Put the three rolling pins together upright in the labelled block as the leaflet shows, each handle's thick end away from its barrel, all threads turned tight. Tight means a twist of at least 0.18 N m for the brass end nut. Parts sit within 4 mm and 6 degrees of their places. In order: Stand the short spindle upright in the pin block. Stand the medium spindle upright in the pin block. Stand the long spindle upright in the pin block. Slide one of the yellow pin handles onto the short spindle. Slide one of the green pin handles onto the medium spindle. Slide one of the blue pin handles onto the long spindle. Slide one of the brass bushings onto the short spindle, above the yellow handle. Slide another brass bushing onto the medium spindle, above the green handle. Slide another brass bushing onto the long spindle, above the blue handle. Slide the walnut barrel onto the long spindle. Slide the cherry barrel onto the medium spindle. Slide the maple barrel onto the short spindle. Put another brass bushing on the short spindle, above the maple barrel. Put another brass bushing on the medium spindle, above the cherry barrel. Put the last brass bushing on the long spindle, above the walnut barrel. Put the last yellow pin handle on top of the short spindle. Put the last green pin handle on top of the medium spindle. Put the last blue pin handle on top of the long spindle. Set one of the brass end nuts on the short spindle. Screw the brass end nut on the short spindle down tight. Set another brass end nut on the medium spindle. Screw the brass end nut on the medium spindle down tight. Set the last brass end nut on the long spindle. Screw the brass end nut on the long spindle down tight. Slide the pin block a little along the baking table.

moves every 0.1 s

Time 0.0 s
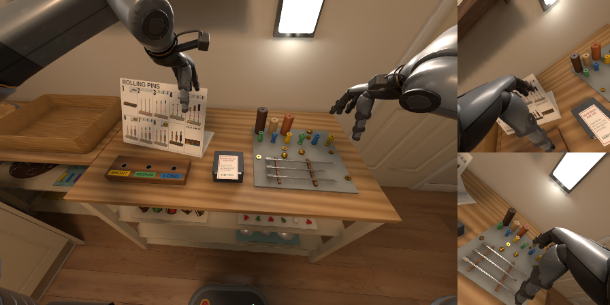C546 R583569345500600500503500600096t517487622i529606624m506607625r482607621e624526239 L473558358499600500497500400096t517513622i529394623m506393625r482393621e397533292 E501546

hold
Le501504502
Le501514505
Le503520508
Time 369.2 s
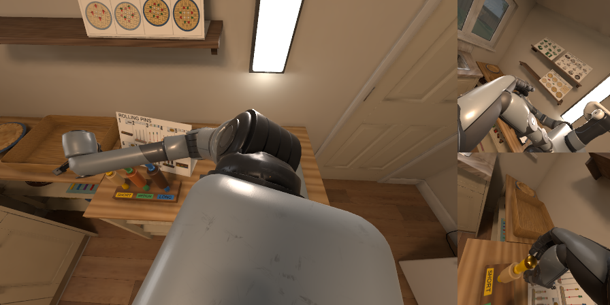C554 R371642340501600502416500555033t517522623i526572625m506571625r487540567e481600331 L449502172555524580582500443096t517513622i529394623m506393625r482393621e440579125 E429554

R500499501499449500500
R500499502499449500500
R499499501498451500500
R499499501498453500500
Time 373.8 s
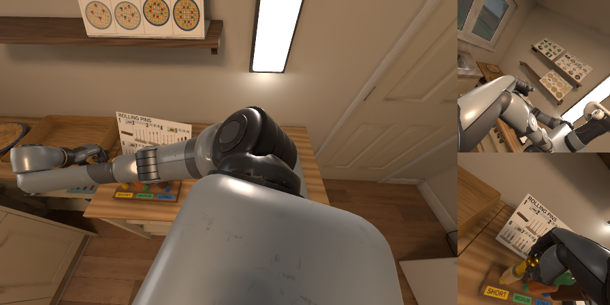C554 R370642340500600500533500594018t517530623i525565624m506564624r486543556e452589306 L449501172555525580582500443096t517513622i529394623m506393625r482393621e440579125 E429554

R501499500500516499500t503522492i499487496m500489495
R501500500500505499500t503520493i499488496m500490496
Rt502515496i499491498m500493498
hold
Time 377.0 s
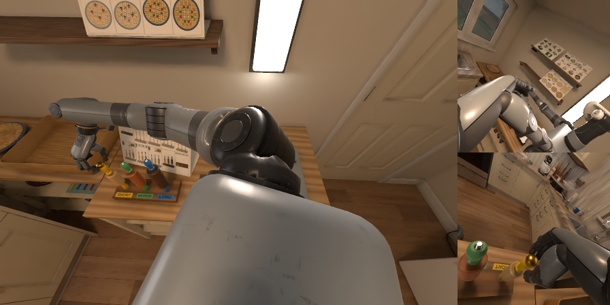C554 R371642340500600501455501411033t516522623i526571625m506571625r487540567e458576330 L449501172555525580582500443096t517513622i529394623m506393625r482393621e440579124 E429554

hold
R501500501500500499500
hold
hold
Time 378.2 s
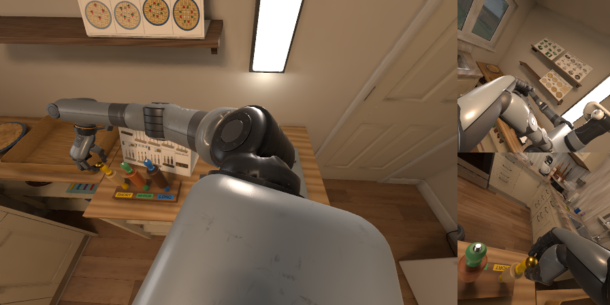C554 R371642339501600501452501412023t516526624i525566625m506565625r487540567e459577331 L449501172555525580582500443096t517513622i529394623m506393625r482393621e440579124 E429554

R500500501500509501500t503521493i499489496m500491496r500500497
R501501501500521500500t504525490i499488495m500491495
R501500501500534500500t503516494i499491497m500495497r500500497
R502500500500541501500t502515495r500500497
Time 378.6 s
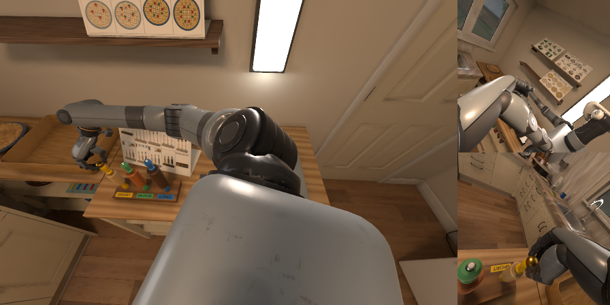C554 R371642340502600501427502431019t516529623i525565624m506564623r487540564e471583338 L449501172555524580582500443096t517513622i529394623m506393625r482393621e441579124 E429554

R502500499500545501500t503520493i499488496m500492497r500500497e539523509
R501499498500547501500t504528489i499484494m500488495r500500497
R499499498500548501500r500500497
R499499499501548501500t505529488i499483494m500487495e509524485
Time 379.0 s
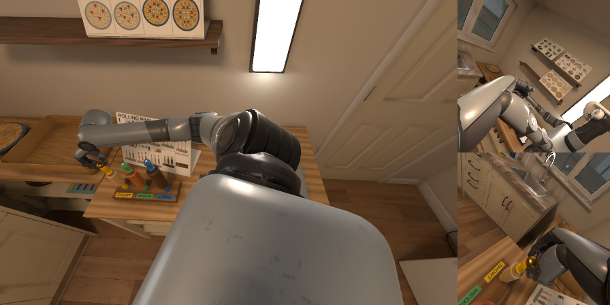C554 R371643339501600500400501494018t516529623i525565624m506563623r487540560e484593339 L449501172555525580582500443096t517513622i529394623m506393625r482393621e440579124 E429554

R499499499501549501500t505529489i499483495r500501498
R499499500501550501500
R500499500501551500500t504527490i499484495m500488496r500501498
R500500500501551500500t504525491i499485495m500490496r500501499
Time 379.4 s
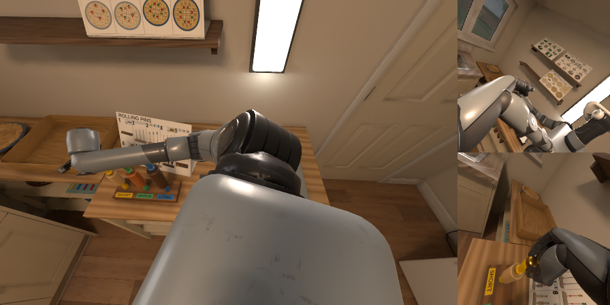C554 R371643339500600500424500565018t516529623i525565625m506563624r487541558e480602328 L449501172555525580582500443096t517513622i529394623m506393625r482393621e440579124 E429554

R499500499501550499500t504522493i499486496m500491497r500501499
R499500499501550499500t504520493i499487496r500501499e460491468
R499500500501551499500t503519494i499488496m500492497
R499500500501549499500t503518494m500493497
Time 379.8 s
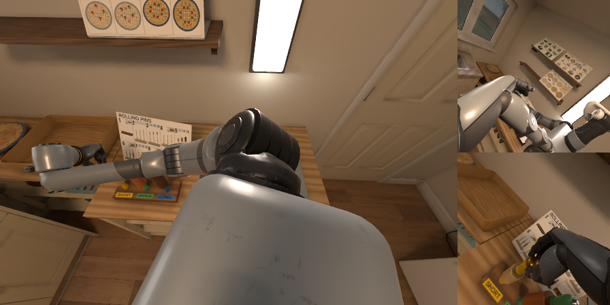C554 R371643340499600500490500599018t516529623i525565625m506563624r486543556e464599314 L449502172555525580582500443096t517513622i529394623m506393625r482393621e440579125 E429554

R500500498501544499500t503518495i499489497e458467474
R500501498500540498500t503519494e459457478
R501500501500528499500t503520494
hold
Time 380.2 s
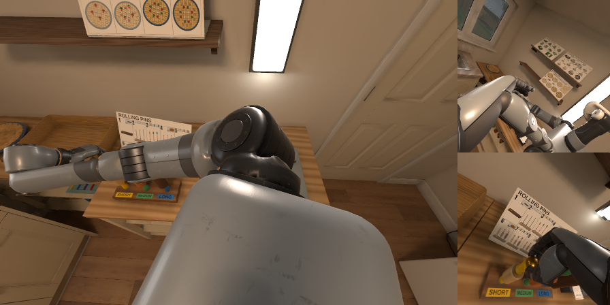C554 R370642339500600501545499589019t516529623i525565625m506563624r486543556e449584304 L449501172555525580582500443096t517513622i529394623m506393625r482393621e440579125 E429554

R501499500500502500500t503516495i499490497m500495498
Rt502514496i499491497m500496498
hold
R500500500t502515496
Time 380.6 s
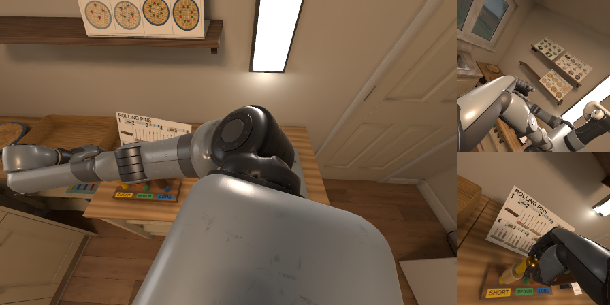C554 R371642339500600501547500589019t516529623i525565625m506564624r486543556e448584303 L449501172555525580582500443096t517513622i529394623m506393625r482393621e440579124 E429554

Rt502516495i499490497m500494498
Rt502510497i499493498m500496499
R500500500500499500500t500502500i500498500m500499500
R500500501500498500500t500499500i500501500m500501500
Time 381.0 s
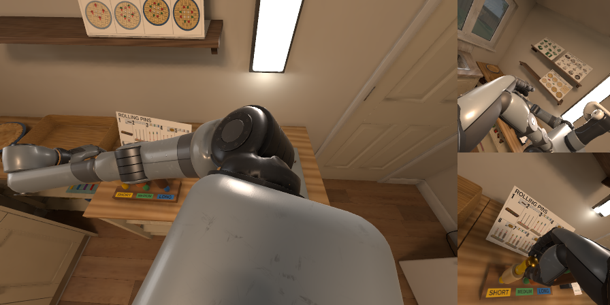C554 R371642339500600501546499589020t516528623i525565625m506564624r486543556e448584304 L449501172555525580582500443096t517513622i529394623m506393625r482393621e440579124 E429554

R501500501500498500500t500499500i500502500m500502500
R501500500500497500500t500499500i500502500m500503500
R500500500500497499500t500498500i500503500m500503500
R500500500500490499500t500496500i500505500m500505500r500499503
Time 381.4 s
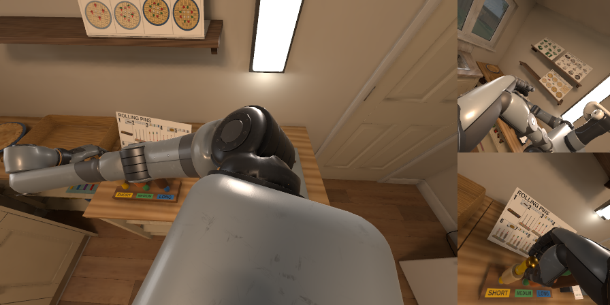C554 R371642339501600501542499591025t516526623i525568625m506567624r486543556e449586305 L449501172555525580582500443096t517513622i529394623m506393625r482393621e440579124 E429554

R500500500500473500500r500498506
R501500501500459500500t501498500r500498506
R502500501499452500500m500502501r500499506
R502500501499449500500r500500505
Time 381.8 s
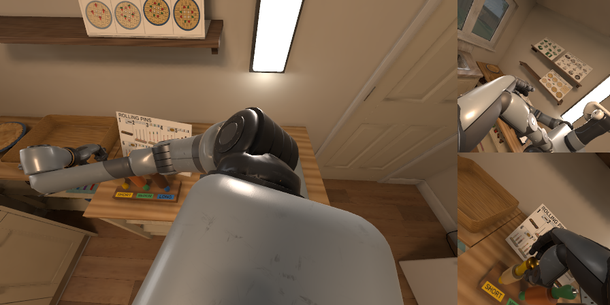C554 R371642339501600501489499599032t517523623i526572625m506571624r487540563e464597317 L449501172555525580582500443096t517513622i529394623m506393625r482393621e440579124 E429554

R501500500500449500500
R500500499499450500500r500500502
R500500499499450500500
R500499500499449501500e526487530
